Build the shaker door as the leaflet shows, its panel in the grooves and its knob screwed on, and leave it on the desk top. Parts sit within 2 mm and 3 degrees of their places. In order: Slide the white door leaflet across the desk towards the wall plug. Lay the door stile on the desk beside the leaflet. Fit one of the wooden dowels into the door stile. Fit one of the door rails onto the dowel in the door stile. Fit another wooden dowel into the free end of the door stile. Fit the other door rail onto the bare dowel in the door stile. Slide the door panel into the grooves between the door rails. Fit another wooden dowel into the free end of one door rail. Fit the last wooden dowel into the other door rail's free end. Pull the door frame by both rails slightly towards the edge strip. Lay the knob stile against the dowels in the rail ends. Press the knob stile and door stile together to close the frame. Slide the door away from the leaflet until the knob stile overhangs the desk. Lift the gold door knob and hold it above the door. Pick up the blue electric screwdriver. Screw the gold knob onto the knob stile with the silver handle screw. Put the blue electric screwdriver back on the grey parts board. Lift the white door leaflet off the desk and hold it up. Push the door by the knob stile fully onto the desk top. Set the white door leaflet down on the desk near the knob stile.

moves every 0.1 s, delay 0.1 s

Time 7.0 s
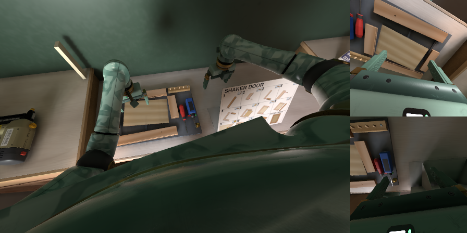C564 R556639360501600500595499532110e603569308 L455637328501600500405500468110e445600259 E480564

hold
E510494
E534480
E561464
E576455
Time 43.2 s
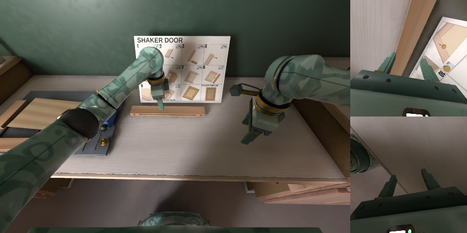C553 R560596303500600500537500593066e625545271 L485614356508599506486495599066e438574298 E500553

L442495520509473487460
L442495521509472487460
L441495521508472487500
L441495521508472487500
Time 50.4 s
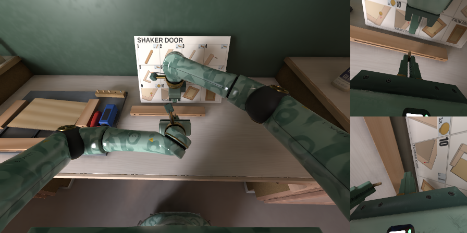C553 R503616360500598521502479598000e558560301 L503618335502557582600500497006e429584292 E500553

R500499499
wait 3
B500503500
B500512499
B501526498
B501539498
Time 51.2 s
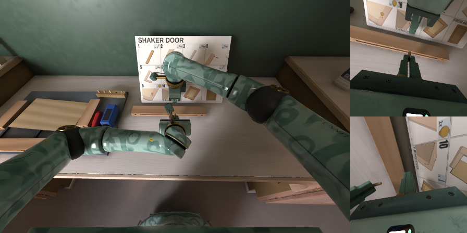C553 R503616360500598521502479598000e558560301 L503618335502557582600500498006e430584291 E500553

B501549498
B501556497
B501560496
B501561496
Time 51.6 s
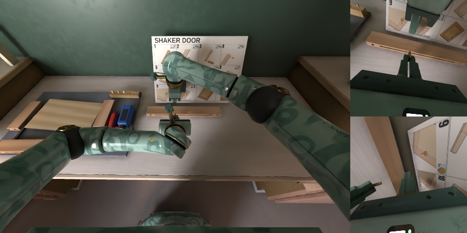C553 R503616360500598521502479598000e561560301 L503618335502557582600500497006e432584291 E500553

B501558497
B501551497
B501541498
B501529498
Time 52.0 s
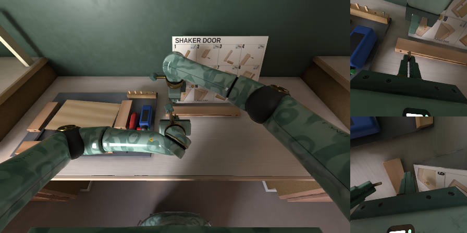C553 R504616360501598521502479598000e561560301 L503618335503557582600499497006e432584291 E500553

B500516499
hold
hold
hold
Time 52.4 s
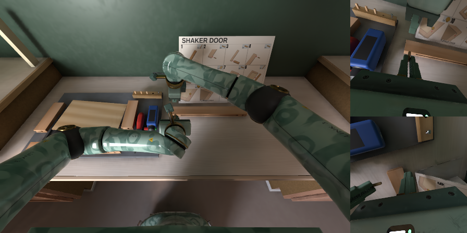C553 R504616360501598521502479598000e558560301 L503618335502557582600500497006e429584292 E500553

hold
hold
hold
R500501500 L500501500
R501510501 L501512501
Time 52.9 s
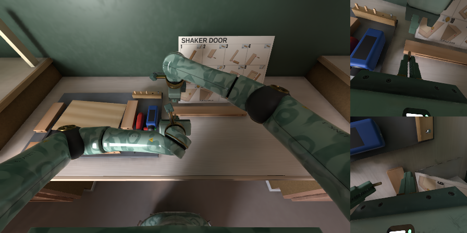C553 R504616360500598521502479598000e558560301 L503618335502557582600500497006e429584292 E500553

R501519502 L502522503500499500500
R501523502 L502524503
R501521501 L501518503
R500518500 L501510501
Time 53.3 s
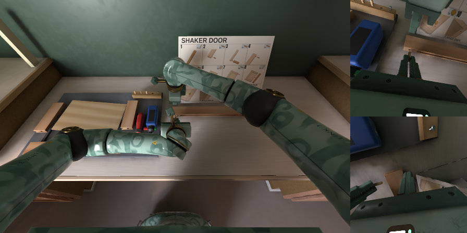C553 R504623361500598520502480598000e556563300 L503625336501557582600500499006e431586291 E500553

R500516500
R500510500
R500504500
hold
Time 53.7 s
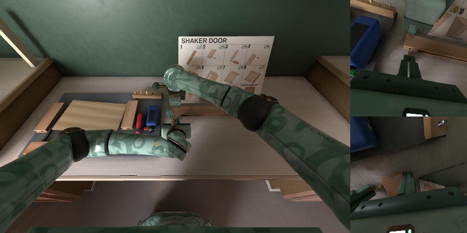C553 R504628361501598521502479598000e555566300 L504627337501556583600500499006e431586291 E500553

hold
L500501500
L501499502
L501499505
L500498508
R501504500 L500498508
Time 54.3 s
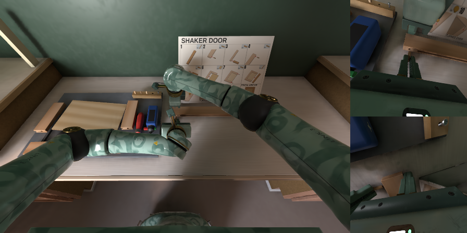C553 R504628361501598521502479598000e555566299 L504627338501557582600500498006e431585291 E500553

L500499508
hold
hold
hold
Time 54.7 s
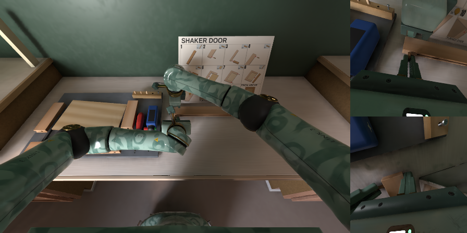C553 R504628361501598521502479598000e555566300 L504627341502557582600500498006e432584292 E500553

L500499503
L500499504
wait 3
L500499504
hold
hold
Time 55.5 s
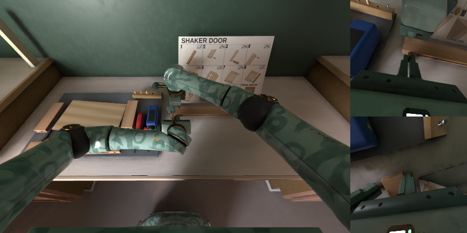C553 R504628361501598521502479598000e555566300 L504627341502558582600500498006e432584292 E500553

L500499504500500500510
L500499504500500500509
L500501500
L500501490
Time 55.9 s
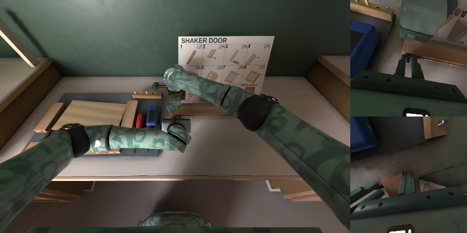C553 R504628361501598521502479598000e555566299 L504626342501558582600500498015e432584293 E500553

L500501484500499500500
L500501488
L501501495
hold
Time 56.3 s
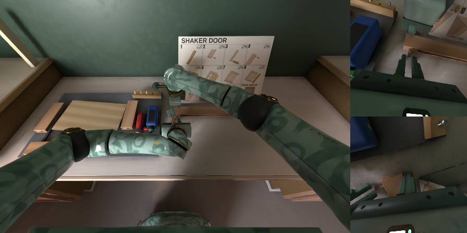C553 R504628361501598521502479598000e555566299 L504627337501558582600500499015e432586291 E500553

L500500500
L500500500500500500485
hold
hold
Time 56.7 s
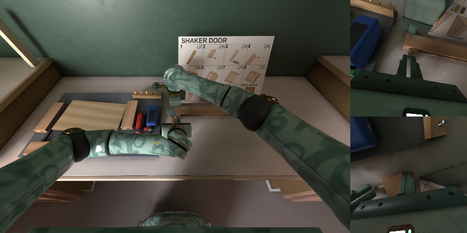C553 R504628361501598521502479598000e555566299 L504627337501558582600500499000e432586291 E500553

hold
L500500501
L500500507
L499500513
L499500514
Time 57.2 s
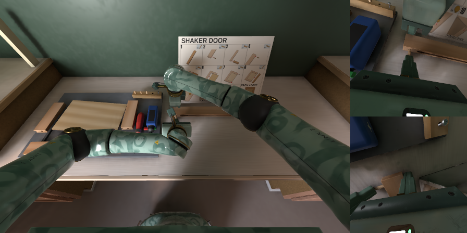C553 R504628361501598521502479598000e555566300 L504627339501558582600500499000e432586291 E500553

L499501516
R500504498 L499502517e502491507
L498502518
R499504495
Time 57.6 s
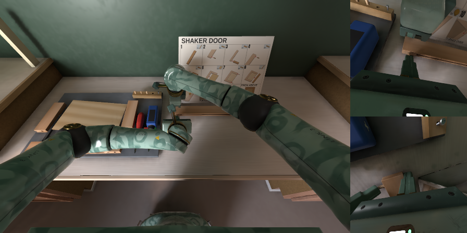C553 R504628362501598522502478598000e555566300 L505626342501558582600500499000e433584293 E500553

L497504512
L497505511
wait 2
R499505498 L499501500
R500505501 L500499491
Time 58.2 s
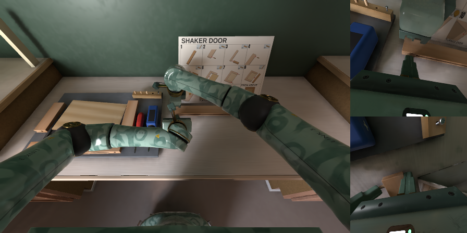C553 R504628362501597522502478597000e555566300 L505626343501558581600500499000e433583293 E500553

L501499490
R501502502 L500495495
R501491502 L499481499
R500478502 L495466499
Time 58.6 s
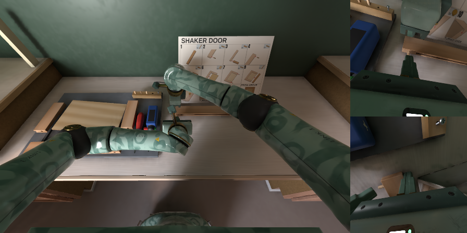C553 R504628362501598521502479598000e554565300 L505625340501558582600500499000e432584292 E500553

R500467501 L481462495
R500467499 L466468492e466490499
R500479500 L454474491e455488494
L449477490e451487490
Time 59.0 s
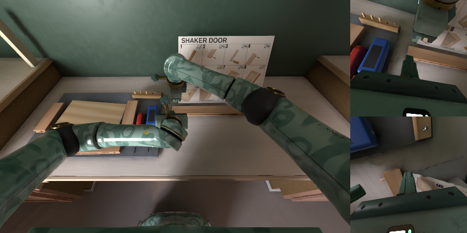C553 R504617363500598521502479598000e556561301 L497611338501558582600500499000e424582293 E500553

L448479490500498500500e451487486
R500500499 L450481492499496499540e456487485
L459487496497490496540e471492488
L469494501494484492540
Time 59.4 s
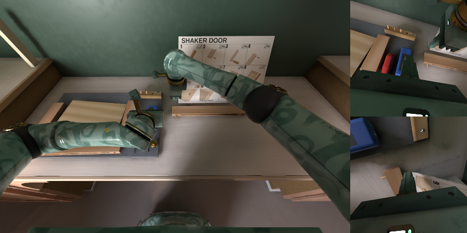C553 R504616363500598521502479598000e557560301 L477602335500558581600499501006e405576288 E500553

L479501506491477489521
L484505509490473487500
L488507509491470486500
L489507509491469486500
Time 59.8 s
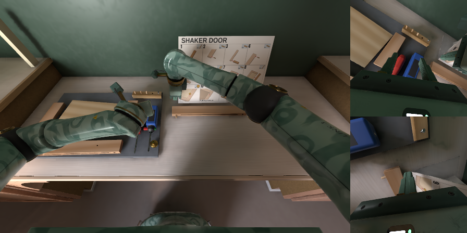C553 R504616363500598521502479598000e557560301 L467601337486568572594486531058e404578286 E500553

L490506509492469487500e519503508
L491506509494469487500e510486515
L491506508495468488500e503469521
L491506508495467488500e500463522
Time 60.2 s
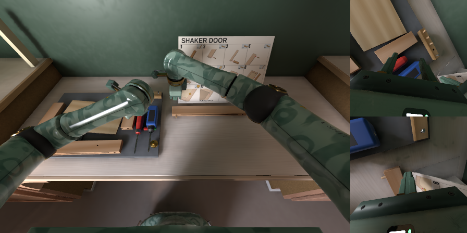C553 R504616363500598521502479598000e557560301 L462604341472580554568477570058e411579290 E500553

L491504508496467489500e501464518
L492504507496468489500e503471514
L492504507497467489500
L493505507497467490500
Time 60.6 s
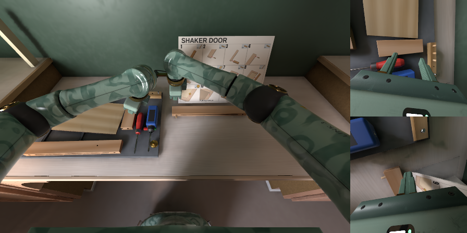C553 R504616363500598521502479598000e556560301 L459607344465588533525475594058e412565297 E500553

L493504508498467491500
L493504507498467492500
L494504507498467492500
L495504507498467492500
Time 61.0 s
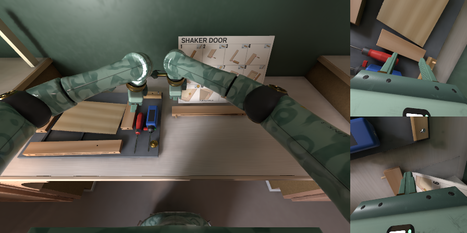C553 R504616363501598521502479598000e557560301 L456609348465593512475478594058e415559300 E500553

L495504508498466493500
L495504508498466493500
L495503508498467494500
L495503507497467494500
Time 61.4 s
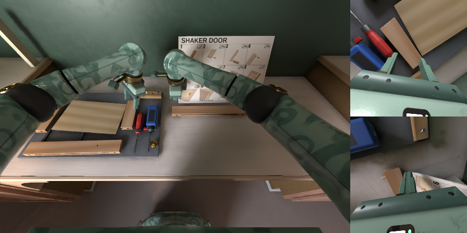C553 R504616363500598521502479598000e556560301 L454611352475597491427488567058e419556302 E500553

L496503508497466494500
L496503509497467495500
L497503508497469496500
L497502507498473496500
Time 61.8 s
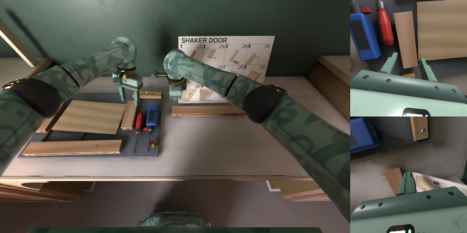C553 R504616363501598521502479598000e557560301 L452612355488597479405495531058e423555304 E500553

L498501505499481497500
L499501502499489498500
L500500500
hold
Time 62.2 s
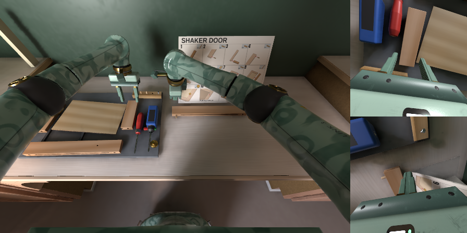C553 R504616363501598521502479598000e557560301 L451613357499597474400500502058e425554304 E500553

hold
L499511501500499500500
L498523503500498500500
L499528502
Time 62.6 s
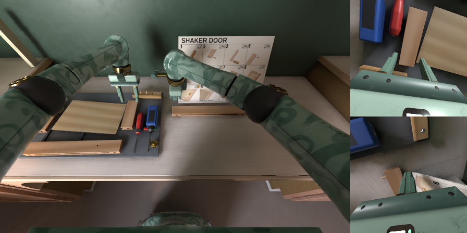C553 R504616363500598521502479598000e557560301 L451615358500597474400500501058e426555304 E500553

L500523501
L500514499
hold
L500504499500500500460
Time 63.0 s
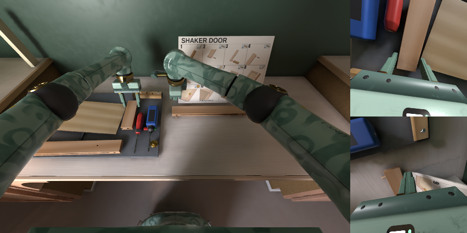C553 R504616363500598521502479598000e556560301 L451623359500597474400500500058e431558304 E500553

L500504499500500500460
L501504499500500499460
L501504499500500499490
L501504499500500499490
L501504499500500499490
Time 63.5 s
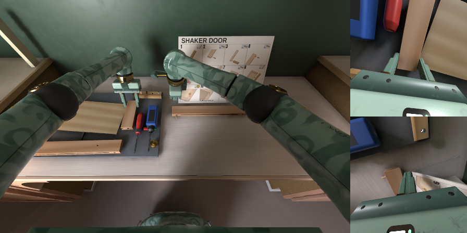C553 R504616363500598521502479598000e556560301 L450624359499597474400499500050e431558305 E500553

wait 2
R500475499 L501488498
R500452499 L502474496500501499500
R500441497 L503463487501506499500
R499452494e504473505 L507464474501512499500
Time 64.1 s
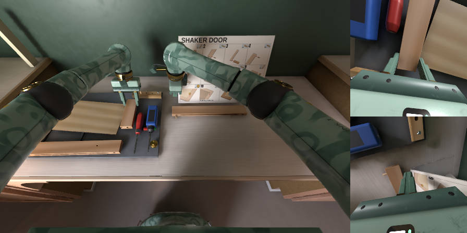C553 R505607362500598521502479598000e558556302 L451619358500597474400500500050e427557304 E500553

R499490496 L510469461502519500500
R500529498 L513472452502524500500
R500549498 L515473447501526500500
R500546498 L515473446501527500500
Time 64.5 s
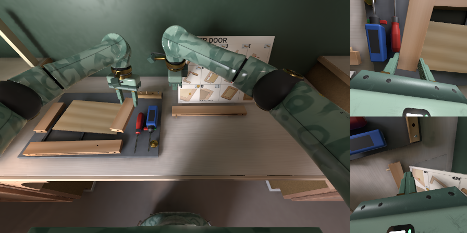C553 R504601361501598521502479598000e559552303 L455606344494598480403500524050e411553300 E500553

R500533498 L516475447501528500500e484489493
R500520499 L516478449501529500500
R500508499 L518480454501531500500
R500503499 L519483457501532501500
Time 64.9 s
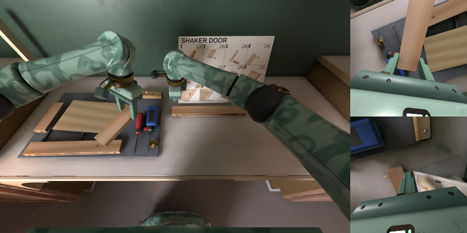C553 R504616361501598520502480598000e558561301 L461595320487598488423498564050e403547297 E500553

L520486460501533501500
L520489463501534501500
L520491467500535501500e518489510
L521494471500535502500e521486511
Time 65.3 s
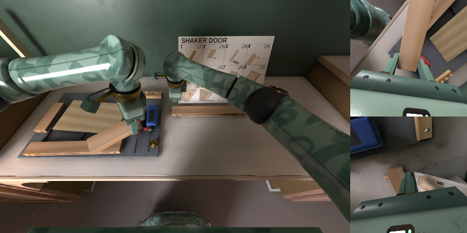C553 R504617361501598521502479598000e558561301 L468590306483598496456496589050e406544299 E500553

L521497475501535502500
L521499478501534502500
L521503482500534502500e524501509
L521505487500534502500e523504508
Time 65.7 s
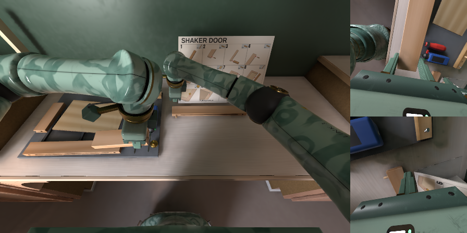C553 R504616361501598521502479598000e558561301 L476589295481598507504494600050e415541303 E500553

L521508491500534502500e523508506
L521510494500534502500e522512504
L522514498500534502500
L522517502500534502500
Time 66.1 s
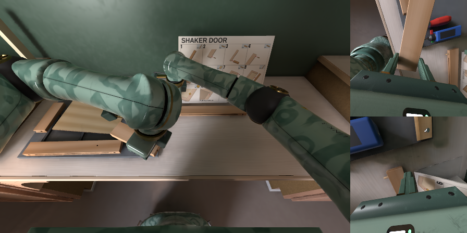C553 R504616361501598521502479598000e558561301 L485592291484597516552495586050e425544306 E500553

L521521508500534502500e514530497
L521524513501533502500e511530495
L521529519501533502500e506536492
L522532523501533502500e504545486
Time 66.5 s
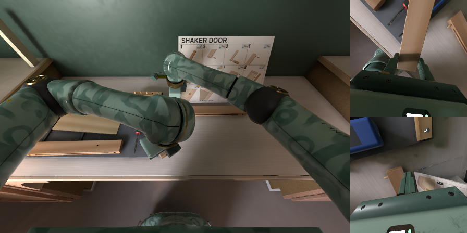C553 R504617361500598521502479598000e558561301 L494601294490597522586497551050e431556305 E500553

L520531524501531502500e504550481
L517528522502527502500e505548478
L511521516502519501500
L507512509501511500500
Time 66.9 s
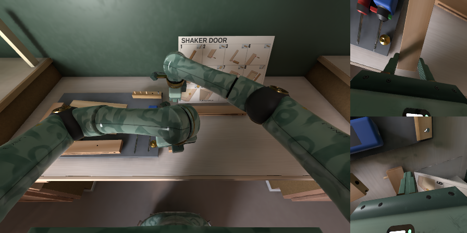C553 R504617361500598521502479598000e558561301 L503614303498597525600500509050e433575298 E500553

L503505504501505500500
hold
hold
hold
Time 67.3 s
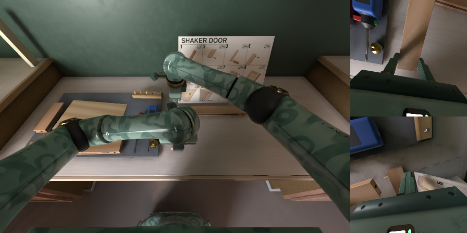C553 R504617361500598521502479598000e558561301 L504617305500597526600500498050e434580295 E500553

hold
R501509501 L500511502500500500500
R502519502 L500523503499500500500
R503523501 L500527502
R502520501 L500520502
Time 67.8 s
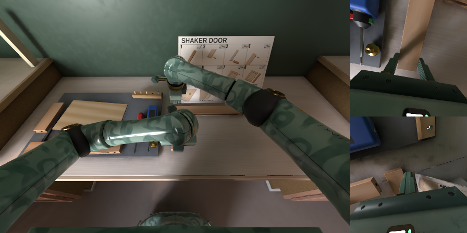C553 R504622361500598520502480598000e557562300 L504624306500597525600500498050e434584292 E500553

R501517500 L500511500500500500500
R500516499 L500503500
R500510500
hold
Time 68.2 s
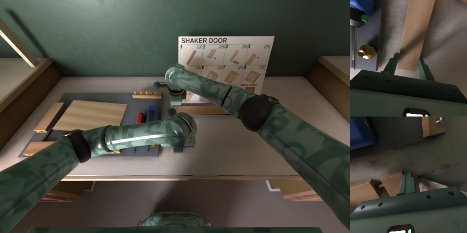C553 R505628362501598521502479598000e555566299 L505627307501597525600500498050e433587290 E500553

hold
L500502501
L501500502
L501500505e502502499
L501500507
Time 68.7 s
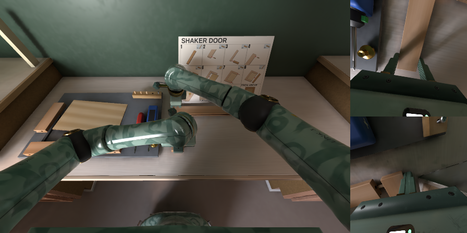C553 R505628362501598521502479598000e555566299 L505627307500597525600500498050e434587290 E500553

L500500507
L499500507
L499500508
L499500509
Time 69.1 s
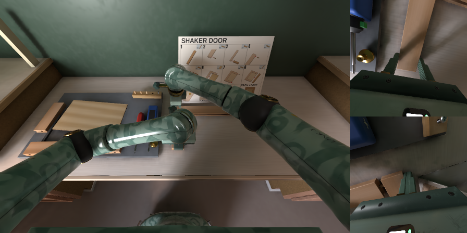C553 R505628362501598521502479598000e555566299 L505627310501597524600500498050e434587290 E500553

L499500508
hold
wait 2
L499500505501500500510
hold
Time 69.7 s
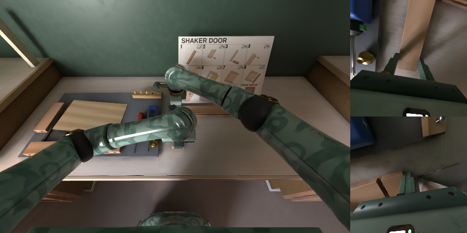C553 R505628362501598521502479598000e555566299 L505627311501597523600500498050e434587290 E500553

hold
hold
hold
hold
